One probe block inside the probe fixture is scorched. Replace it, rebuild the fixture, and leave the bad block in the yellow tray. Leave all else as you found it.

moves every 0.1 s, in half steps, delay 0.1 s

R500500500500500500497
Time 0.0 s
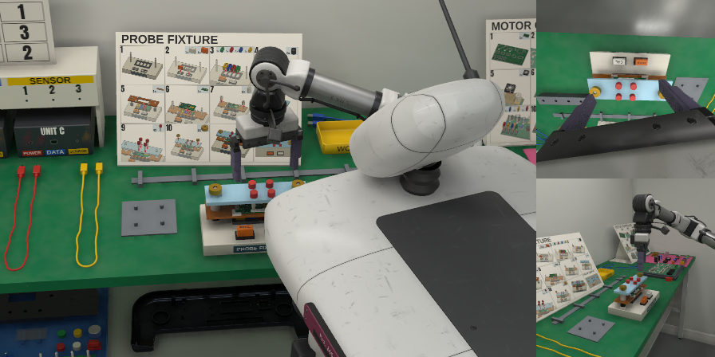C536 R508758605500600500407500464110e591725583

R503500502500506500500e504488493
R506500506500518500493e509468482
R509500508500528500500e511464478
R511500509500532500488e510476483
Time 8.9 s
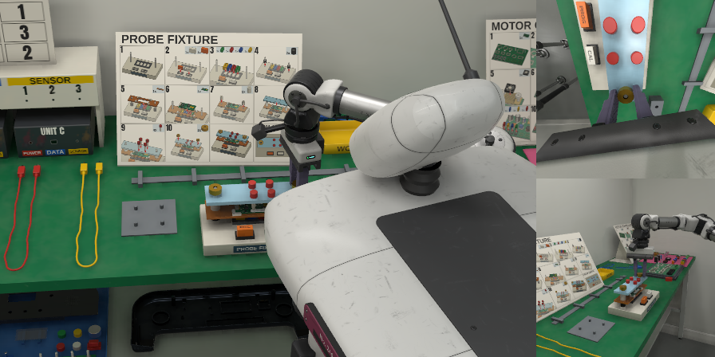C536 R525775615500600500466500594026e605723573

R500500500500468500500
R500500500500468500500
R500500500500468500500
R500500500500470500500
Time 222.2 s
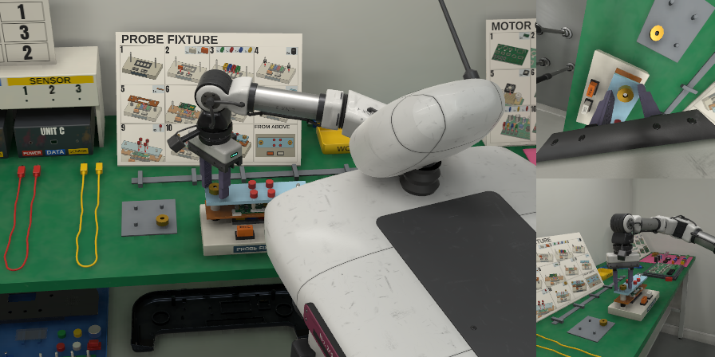C536 R483774611501600499436501577041e570723590

R500500500502562501500
R500500500502562501500
R501500498500562500500
R500500500500562500500
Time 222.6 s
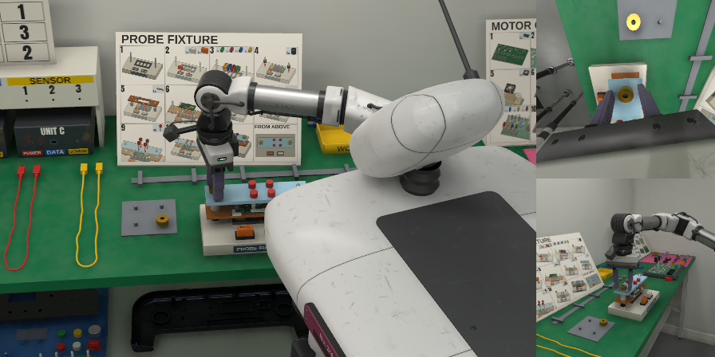C536 R483774611500600499477501597041e570720589

R500500500500562500500
R500500500500562500500
R500500500500562500500
R500500500500562500500
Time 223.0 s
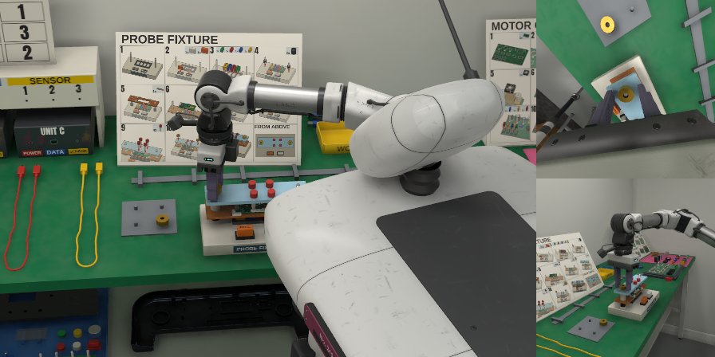C536 R483774611500600499523501597041e570716587

R502500501500550500500
R500500500500526500500
hold
hold
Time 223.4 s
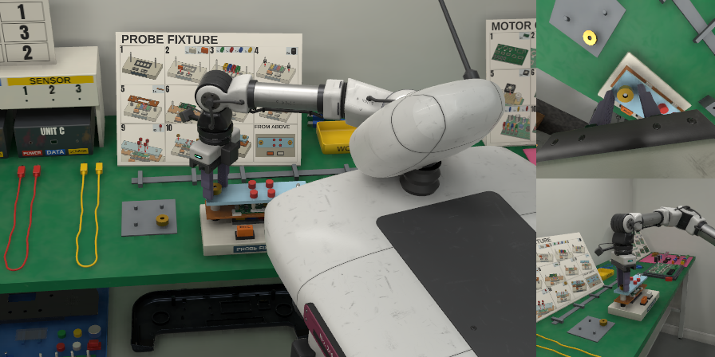C536 R483774611500600499555501584041e570713586

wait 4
R500500500500500500497
hold
hold
hold
R500500500500500500497
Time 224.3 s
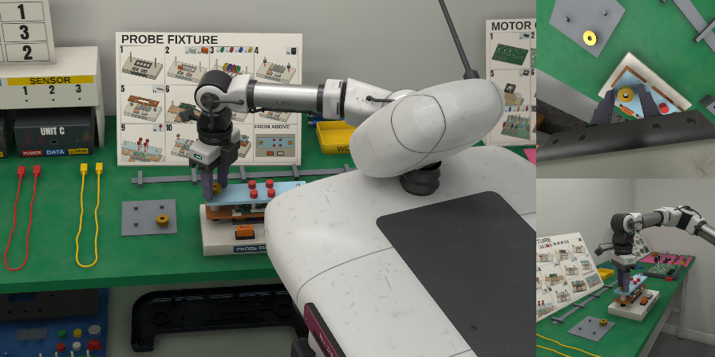C536 R483774611500600499555501584038e570713586

hold
R500500500500500500497
hold
R500500500500500500497
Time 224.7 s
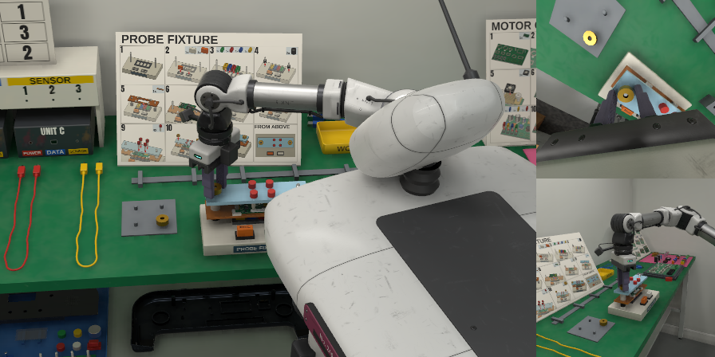C536 R483774611500600499555501584032e570713586

hold
R500500500500500500497
hold
R500500500500500500497
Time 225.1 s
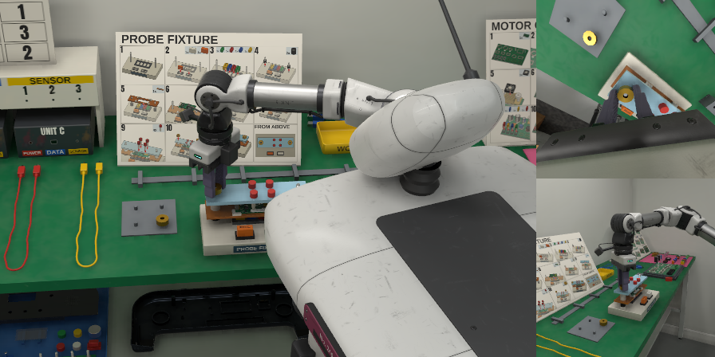C536 R483774611500600499555501584027e570713586

hold
hold
hold
R500500500500500500497
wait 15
R500500500500486500500
R500500500500454500500
R500498500500428500500
R500498500500420500500
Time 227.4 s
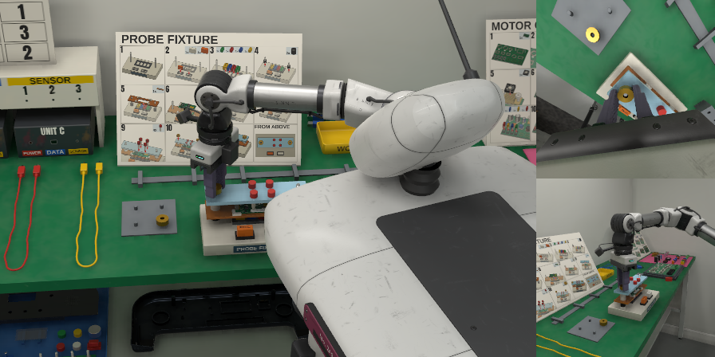C536 R483774611500600499542501591026e570714586

R500498500500420500500
R500498500499420502500
R500500500499420502500
R500500500500420500500
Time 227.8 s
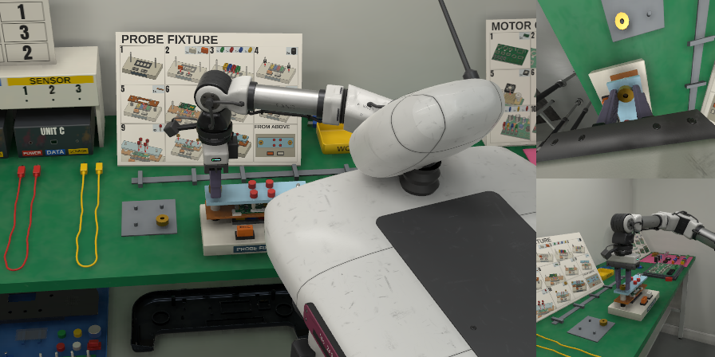C536 R483774611500600499483501599026e570719589

R500500500500420500500
R500500500500420500500
R500500500500420500500
R500500500498420499500
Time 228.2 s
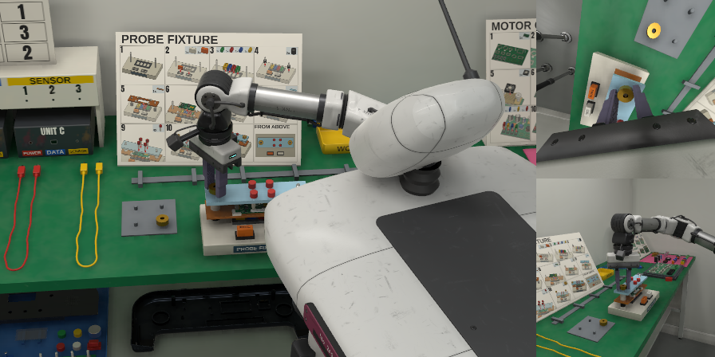C536 R483774611501600500431501572026e570724590

R500500500498420499500
R500500500499418502500
R500500500499418502500
R500500500500420500500
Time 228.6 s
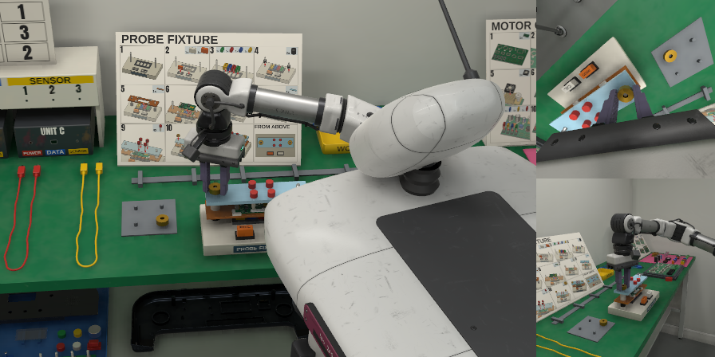C536 R483774611501600500402501521026e570729592

R500500500500420500500
R500500500500420500500
R500500500500420500500
R500500500500420500500
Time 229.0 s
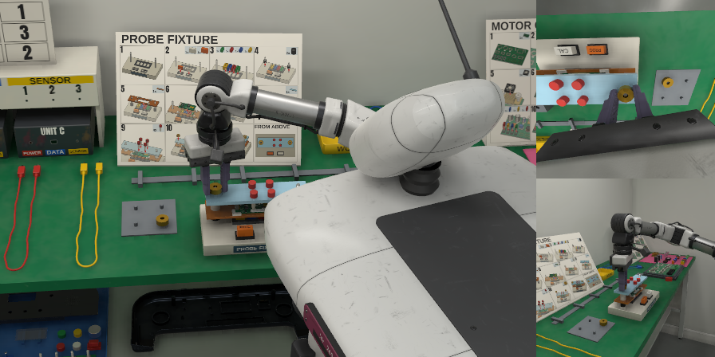C536 R483774611501600500408501462026e570732593

R500500500500420500500
R500500500500434500500
R500500500500466500500
R500500500500490500500
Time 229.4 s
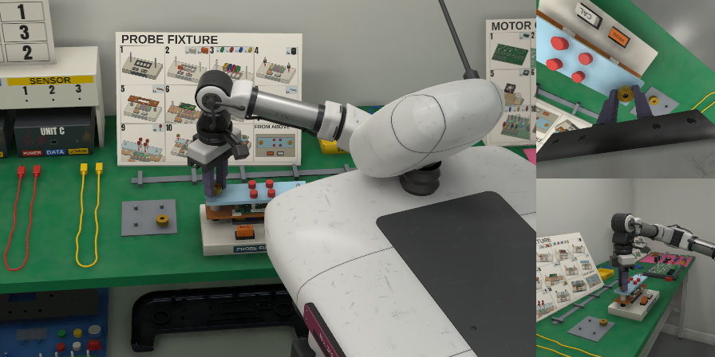C536 R483774611501600500442501419026e569735594

hold
hold
hold
Re501492498
R500498500
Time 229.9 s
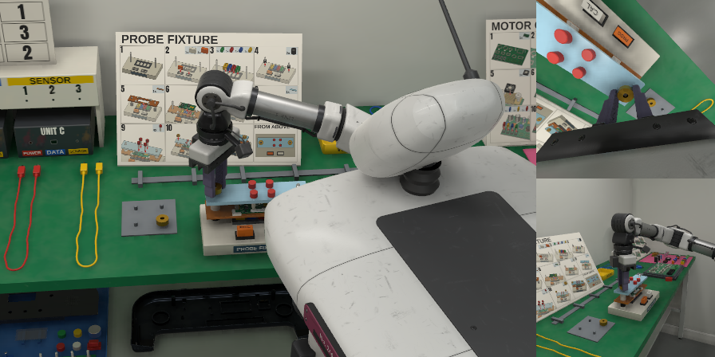C536 R483774611501600501445501416026e569736594

Re502484497
hold
R500500500e499504502
hold
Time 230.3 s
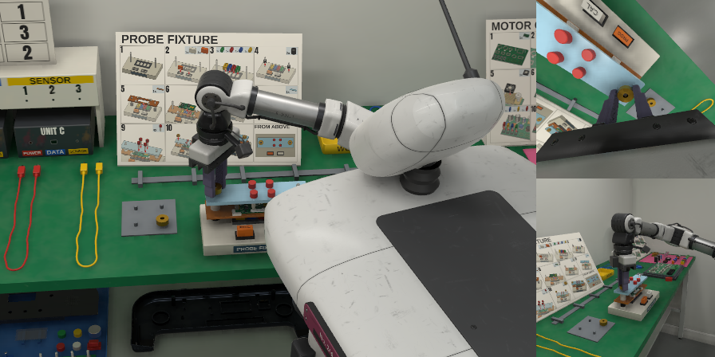C536 R483774611501600500445501416026e570733593

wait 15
R500500500500500500515
hold
hold
hold
hold
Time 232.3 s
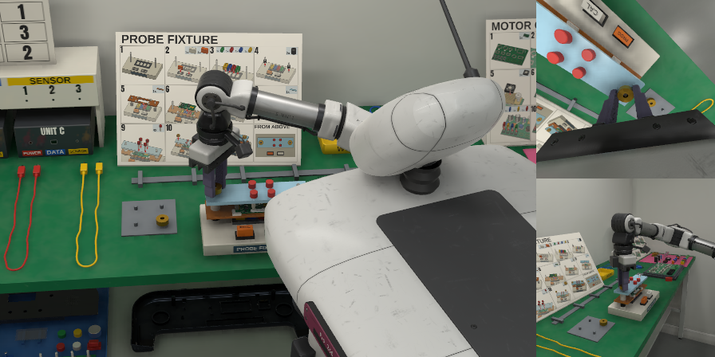C536 R483774611501600500445501416026e569734593

hold
hold
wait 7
R500500500500512500500
R500500500500536500500
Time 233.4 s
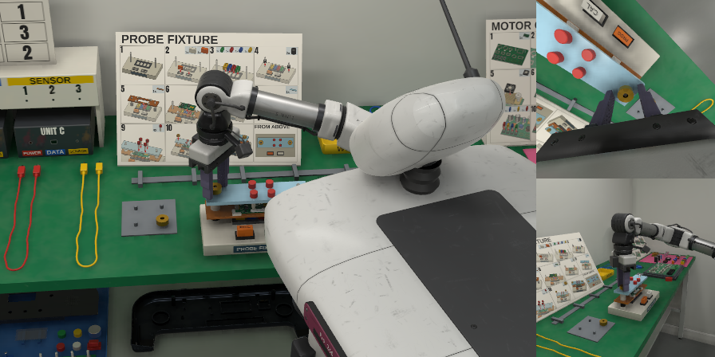C536 R483774611501600500445501416041e569734593

R500500500500554500500
R500500500500562500500
R500500500500564500500
R500500500500562500500
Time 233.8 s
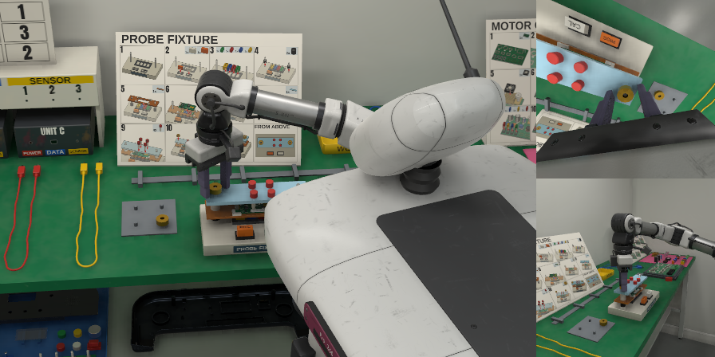C536 R483774611501600500420501440041e570732593

R500500500500562500500
R500500500500562500500
R502500501500562500500
R502500501500562500500
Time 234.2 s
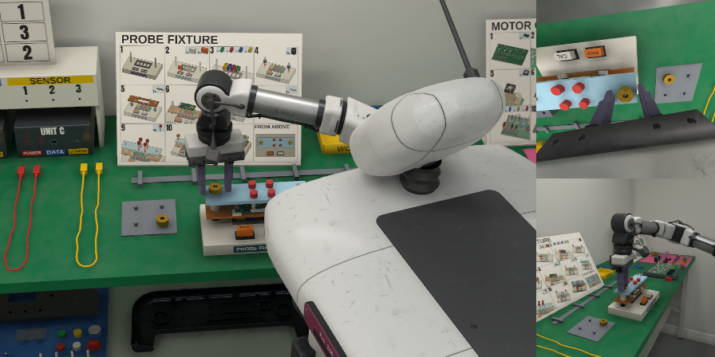C536 R483774611501600500402501483041e570730592

R500500500500562500500
R499500497500562500500
R499500497500562500500
R500500500500562500500
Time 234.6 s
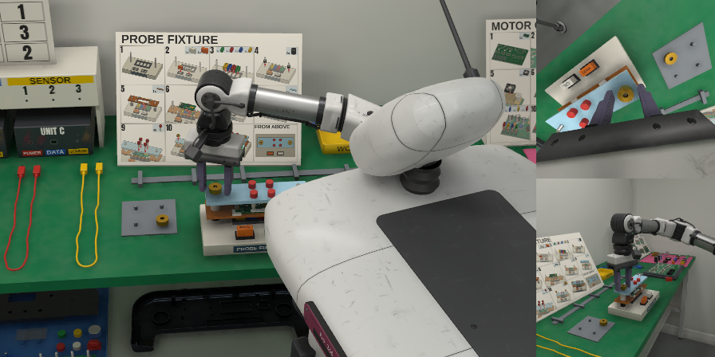C536 R483774611501600499404501529041e570727591

R499500502500562500500
R500500500500562500500
R500500500500562500500
R500500500500562500500
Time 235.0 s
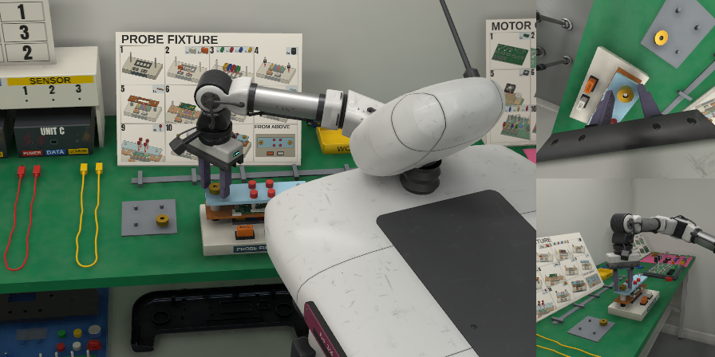C536 R483774611501600499427501568041e570723590

R500500500500562500500
R500498500501562498500
R500500500501562498500
R500500500500562500500
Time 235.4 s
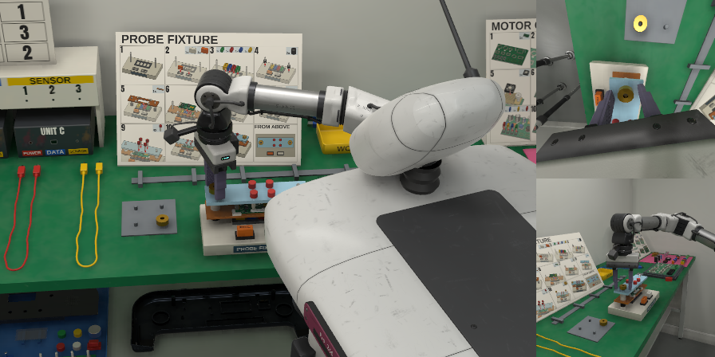C536 R483774611501600499466501594041e570720589

R501500498500562500500
R502500501502562501500
R500500500502562501500
R500500500500562500500
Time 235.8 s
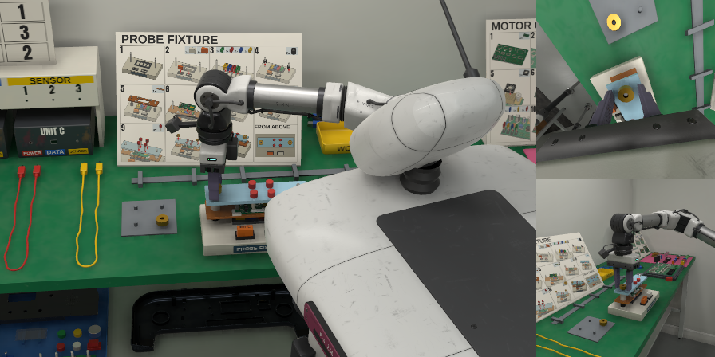C536 R483774611500600499511501599041e570716587

R500500500500562500500
R500500500500550500500
R500500500500526500500
hold
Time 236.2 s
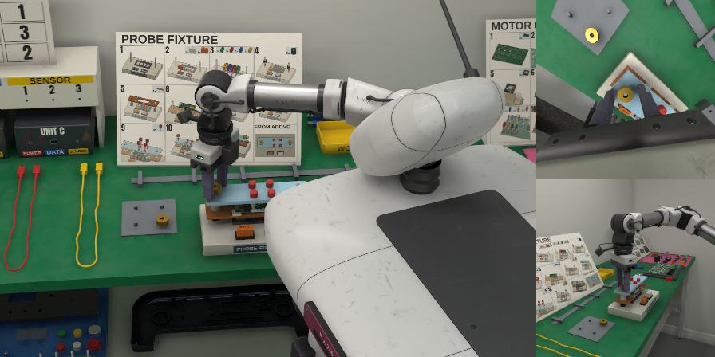C536 R483774611500600499552501585041e570712586

hold
hold
R498500499
hold
hold
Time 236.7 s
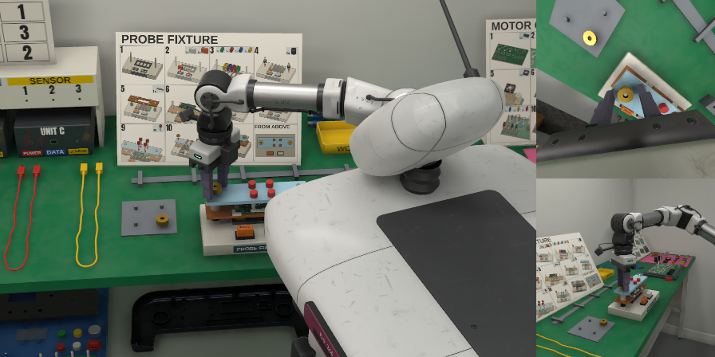C536 R483774611500600499555501584041e570712586

hold
R500500500500500500497
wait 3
R502500501500500500497
hold
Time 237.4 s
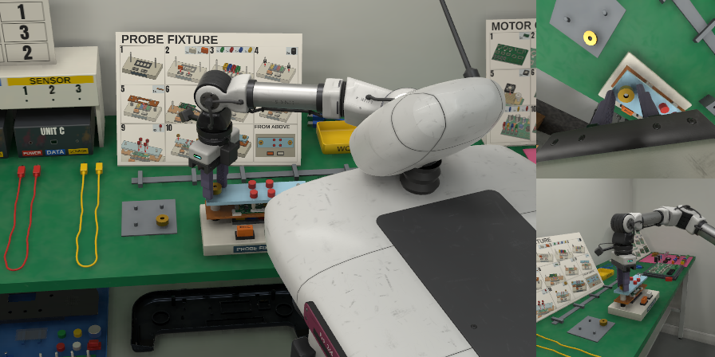C536 R483774611500600499555501584038e569712586

R500500500500500500497
hold
R500500500500500500497
hold
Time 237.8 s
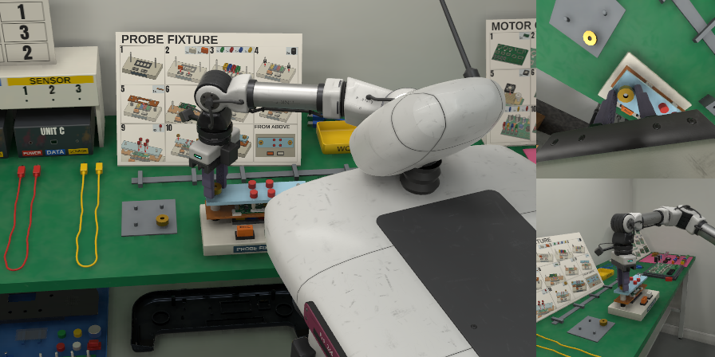C536 R483774611500600499555501584032e570712586

R500500500500500500497
hold
R500500500500500500497
hold
hold
hold
R500500500500500500497
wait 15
R500500500500486500500
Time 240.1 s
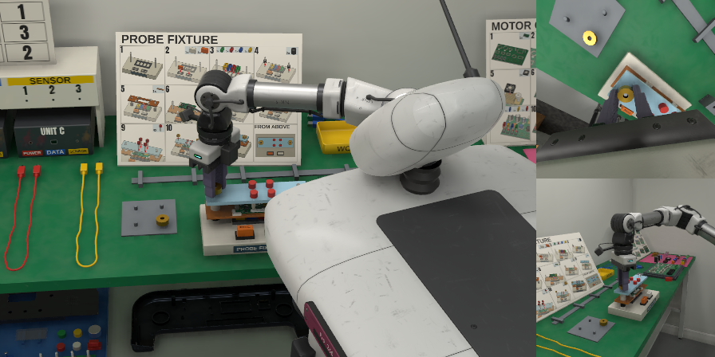C536 R483774611500600499555501584026e570712586

R500500500500454500500
R500498500500430500500
R500498500500420500500
R500498500500420500500
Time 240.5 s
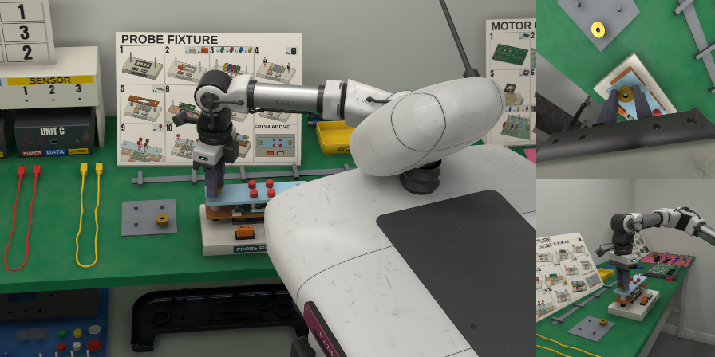C536 R483774611500600499528501596026e570715587

R500500500499420502500
R500500500500420500500
R500500500498420499500
R500500500498418499500
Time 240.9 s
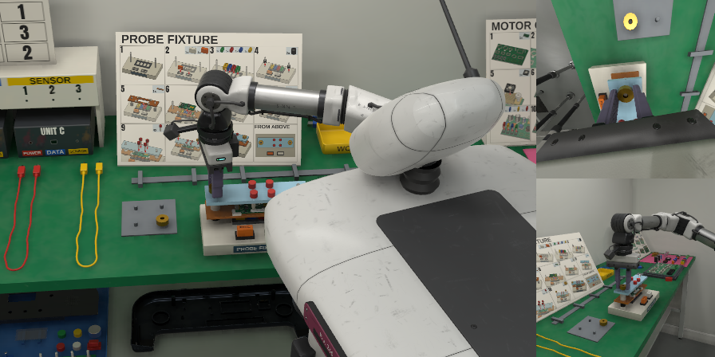C536 R483774611500600500469501595026e570720589

R500500500499418502500
R500500500499420502500
R500500500500420500500
R500500500500420500500
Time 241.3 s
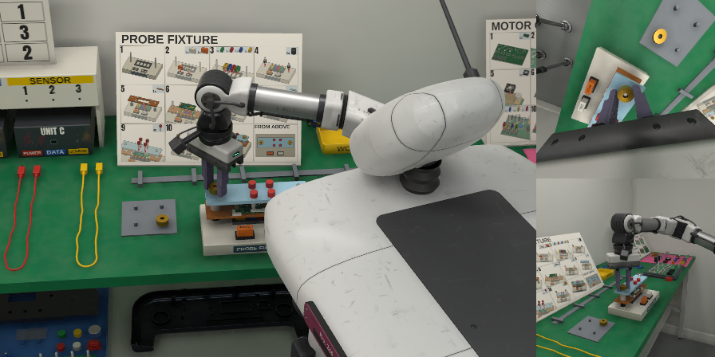C536 R483774611501600499421501561026e570725591

R500500500500420500500
R500500500500420500500
R500500500498420499500
R500500500498420499500
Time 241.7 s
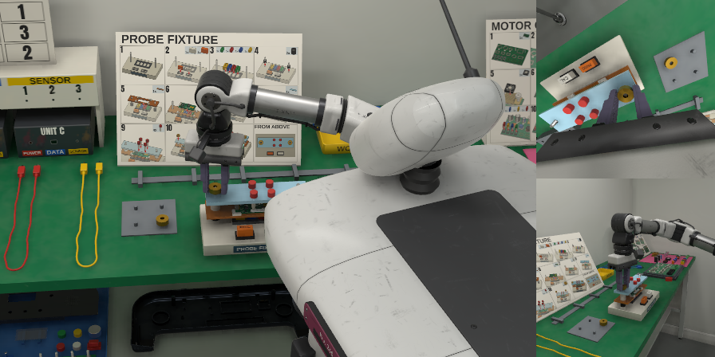C536 R483774611501600500400501506026e570729592

R500500500500420500500
R500500500500418500500
R500500500500418500500
R500500500500420500500
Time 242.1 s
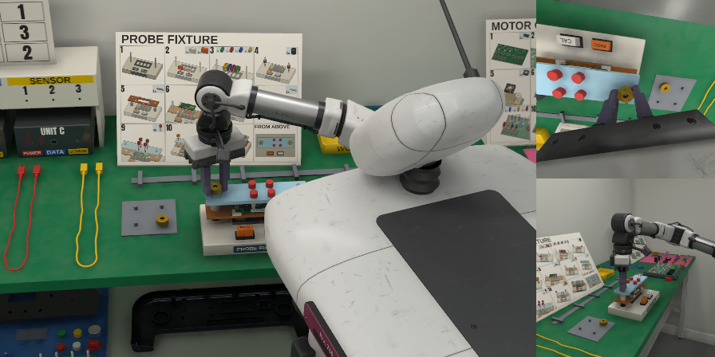C536 R483774611501600500414501448026e569733593

R500500500500436500500
R500500500500466500500
hold
hold
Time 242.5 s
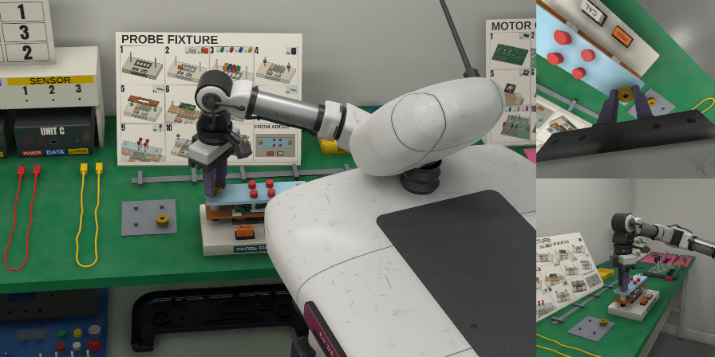C536 R483774611501600501445501416026e569735594

R500500500500500500500
hold
R500498500e502488497
Re503482495
R500496500
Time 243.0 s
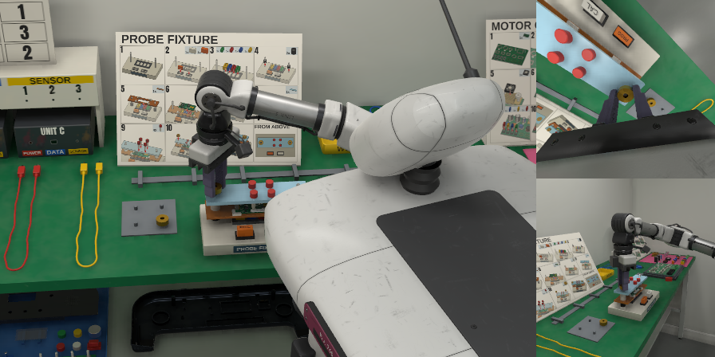C536 R483774611501600501445501416026e569734593

R500500500e499506502
hold
hold
hold
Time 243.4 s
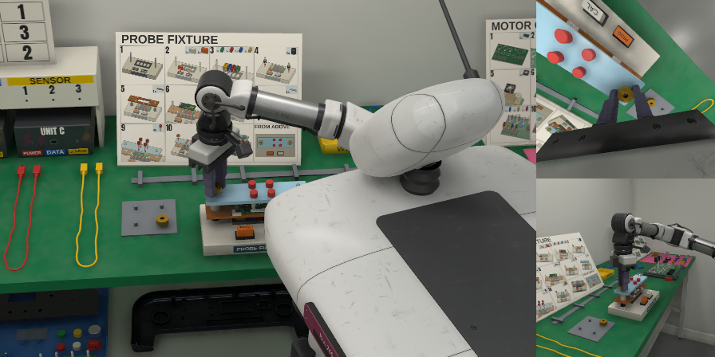C536 R483774611501600501445501416026e569734593

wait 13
R500500500500500500515
hold
hold
hold
hold
hold
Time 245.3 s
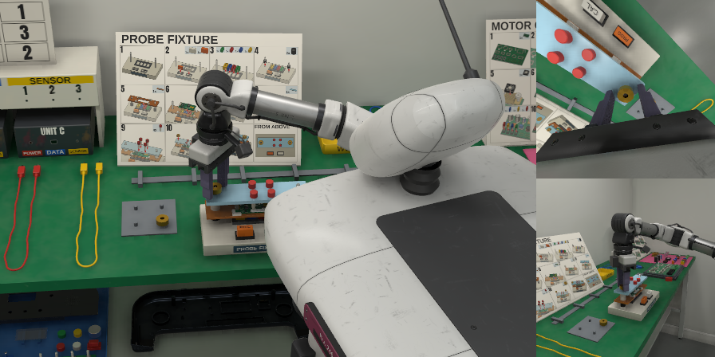C536 R483774611501600501445501416041e569734593

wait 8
R500500500500500500497
hold
hold
hold
R500500500500500500497
R500500500500500500497
R500500500500500500497
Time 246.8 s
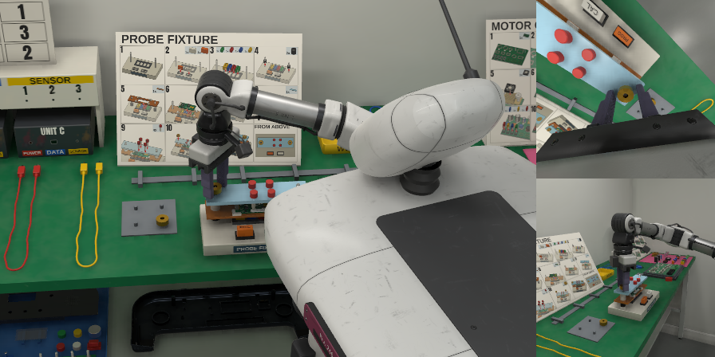C536 R483774611501600501445501416035e569734593

R500500500500500500497
R500500500500500500497
R500500500500500500497
R500500500500500500497
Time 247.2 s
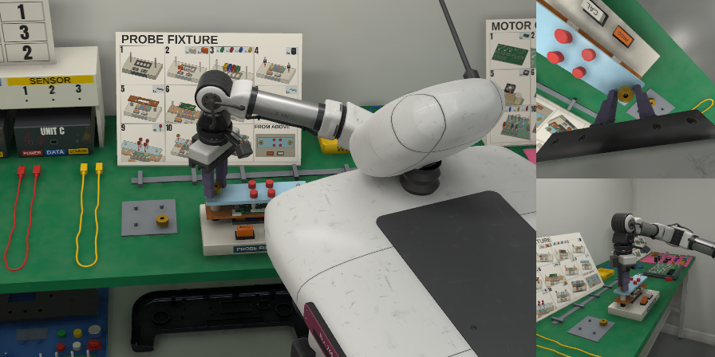C536 R483774611501600501445501416029e569734593

R500500500500500500497
R500500500500500500497
R500500500500500500497
hold
hold
R500500500500500500497
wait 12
R500500500500500500515
hold
hold
hold
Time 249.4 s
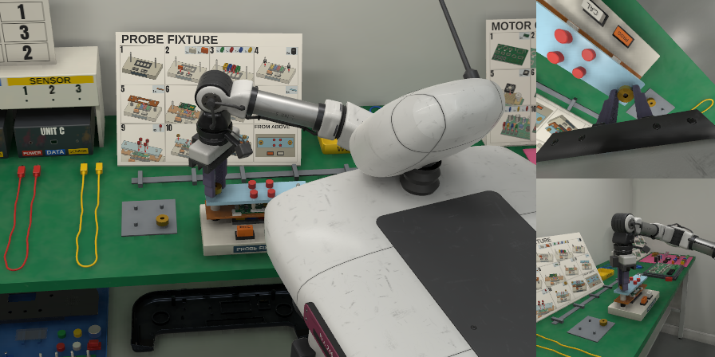C536 R483774611501600501445501416026e569734593

hold
hold
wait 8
R500500500500514500500
R500500500500538500500
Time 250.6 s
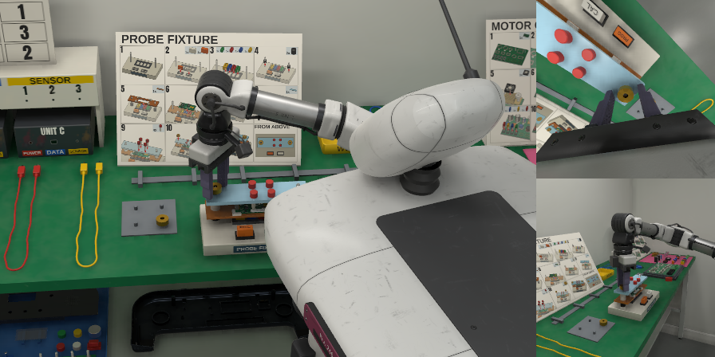C536 R483774611501600501445501416041e569734593

R500500500500556500500
R500500500500562500500
R500500500500562500500
R500500500502562501500
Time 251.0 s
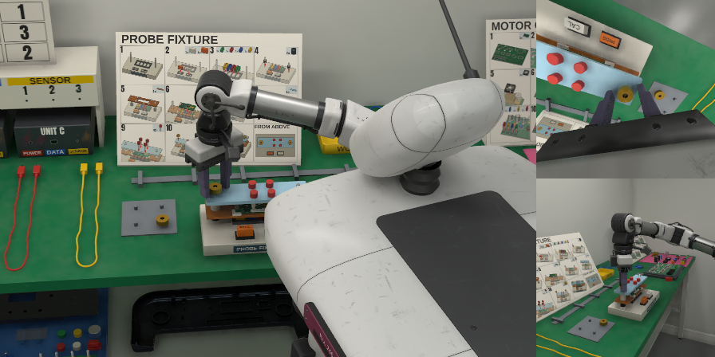C536 R483774611501600500419501441041e570732593

R500500500502562501500
R500500500500562500500
R500500500500562500500
R500500500500562500500
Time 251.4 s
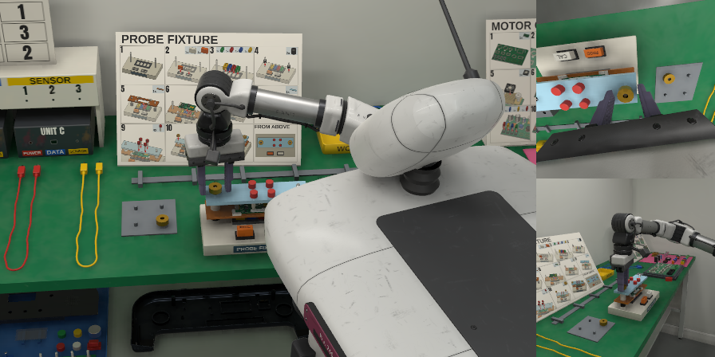C536 R483774611501600501401501483041e570729592

R500500500499562502500
R500500500499564502500
R502500501502562501500
R502500501502562501500
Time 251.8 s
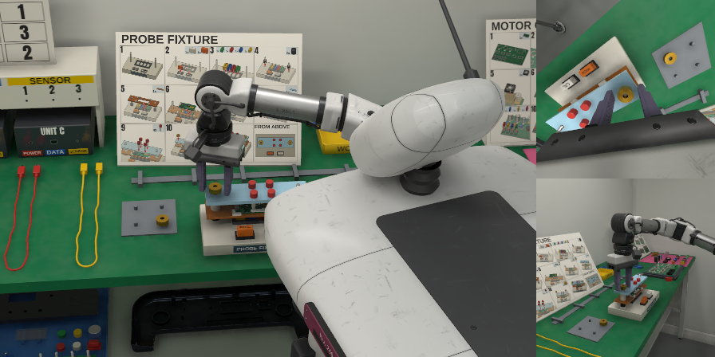C536 R483774611501600500404501530041e570726591

R500500500500562500500
R500498500500562500500
R500500500500562500500
R500500500500562500500
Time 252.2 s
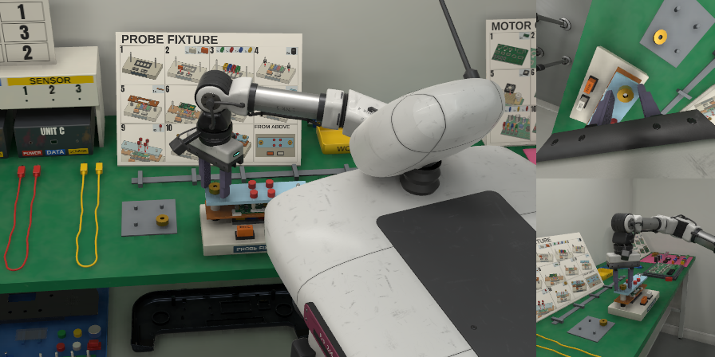C536 R483774611501600500428500569041e570723590

R500500500500562500500
R500500500500562500500
R500500500502562501500
R500500500502562501500
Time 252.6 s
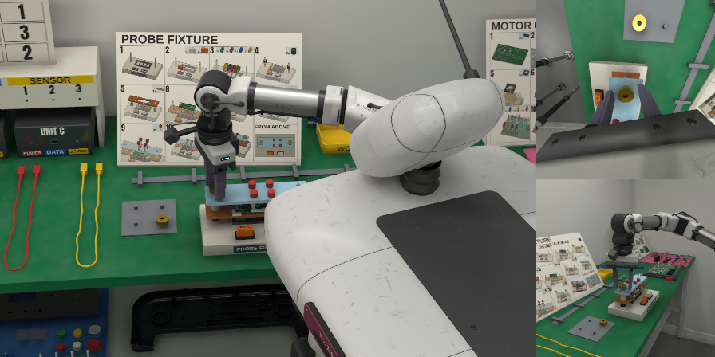C536 R483774611501600500466500594041e570719589

R501500498500562500500
R500500500500562500500
R500500500499562502500
R500498500500562500500
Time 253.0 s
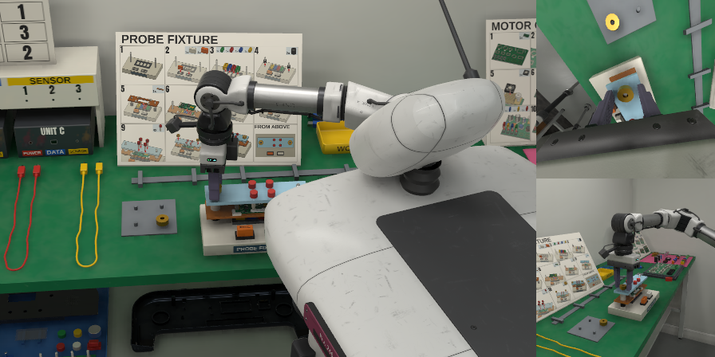C536 R483774611501600500512500599041e570715587

R502500501500562500500
R498500499502548501500
R500500500502524501500
R500500500500506500500
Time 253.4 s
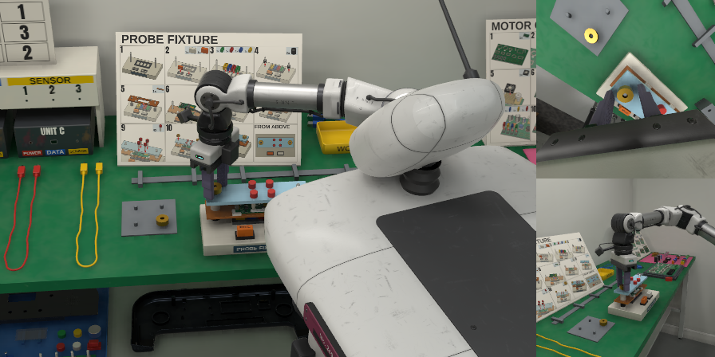C536 R483774611500600500552500585041e570711585

hold
hold
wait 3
R499500502500500500497
hold
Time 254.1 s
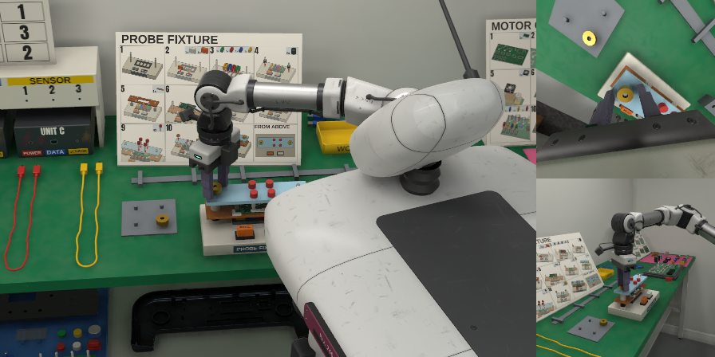C536 R483774611500600500555500584041e570711585

hold
hold
R500500500500500500497
R500500500500500500497
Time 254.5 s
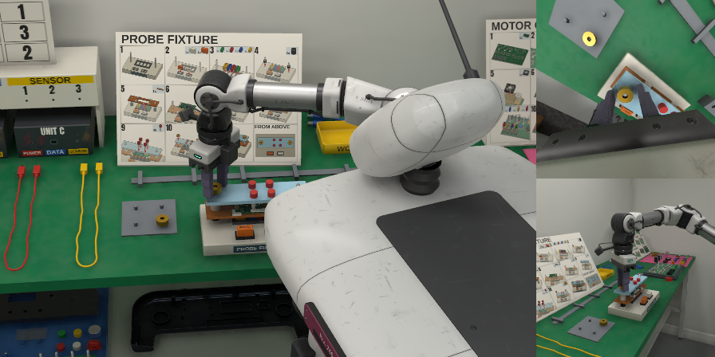C536 R483774611500600500555500584038e569711585

R500500500500500500497
R500500500500500500497
R500500500500500500497
R500500500500500500497
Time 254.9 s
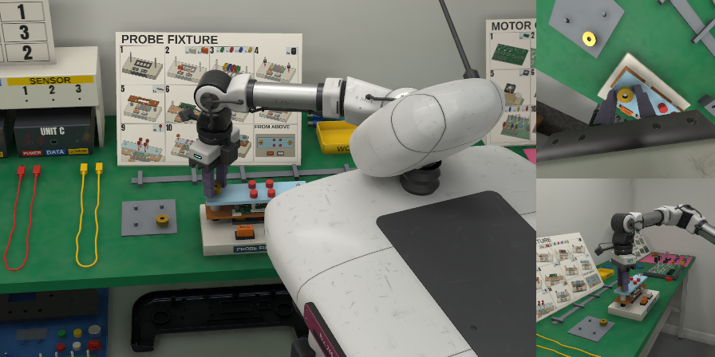C536 R483774611500600500555500584032e569711585

R500500500500500500497
R500500500500500500497
R500500500500500500497
R500500500500500500497
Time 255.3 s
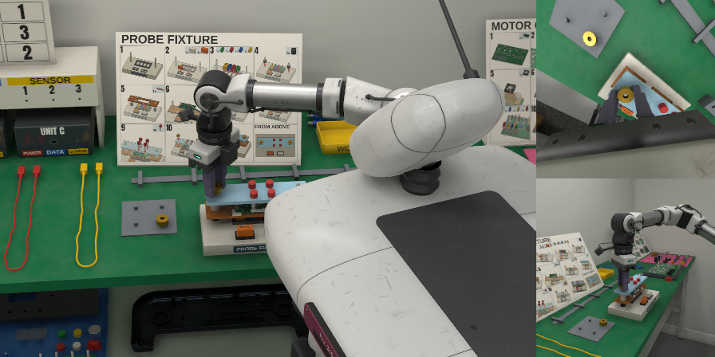C536 R483774611500600500555500584027e569711585

hold
hold
R500500500500500500497
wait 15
R500500500500494500500
R500500500500480500500
R500500500500472500500
R500500500500470500500
